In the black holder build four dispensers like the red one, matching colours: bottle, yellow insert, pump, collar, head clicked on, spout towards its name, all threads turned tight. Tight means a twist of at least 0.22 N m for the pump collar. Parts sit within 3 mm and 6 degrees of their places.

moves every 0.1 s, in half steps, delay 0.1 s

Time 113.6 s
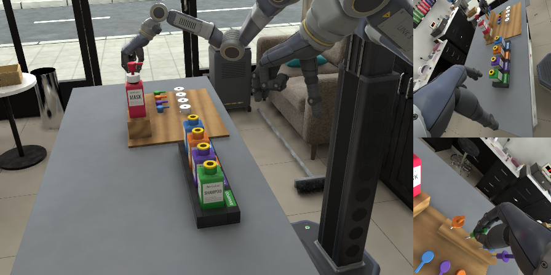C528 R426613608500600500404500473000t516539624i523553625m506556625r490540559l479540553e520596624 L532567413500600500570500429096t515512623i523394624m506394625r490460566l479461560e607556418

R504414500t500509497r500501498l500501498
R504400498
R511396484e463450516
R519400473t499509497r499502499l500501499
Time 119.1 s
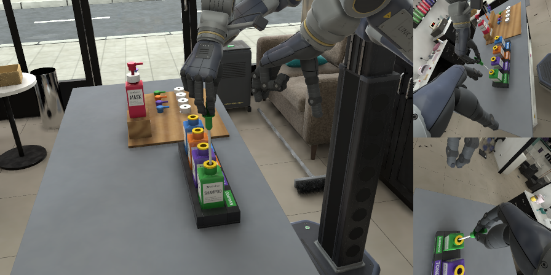C528 R497585447498600500467499406000t515539624i523552625m506556625r490543556l478542551e506564544 L533567412500600500570500429096t515512623i523394624m506394625r490460566l479461560e607556418

R502566504
R502570504
R502566502
R502554502
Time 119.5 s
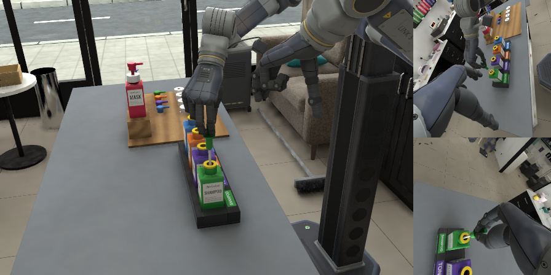C528 R497598447499600500467499406000t515539624i523552625m506556625r490543556l478542551e507571547 L533567412500600500570500429096t515512623i523394624m506394625r490460566l479461560e607556418

R502540502e502512506
R502530504
R502526504
R502526502
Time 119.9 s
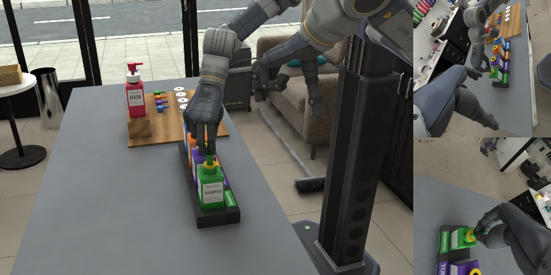C528 R497608447498600500467499406000t515539624i523552625m506556625r490543556l478542551e508575548 L533567412500600500570500429096t515512623i523394624m506394625r490460566l479461560e607556418

R502524502
R502520504
R502512504
R502506504t499510496i500499500m499491495
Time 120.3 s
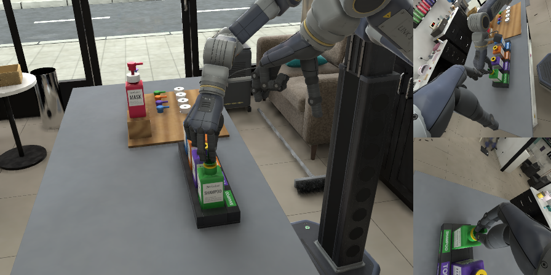C528 R497614447499600499467499406000t515539624i523552625m506556625r490543556l478542551e509578549 L533567412500600500570500429096t515512623i523394624m506394625r490460566l479461560e607556418

hold
hold
hold
R500500502t499505499m500495498
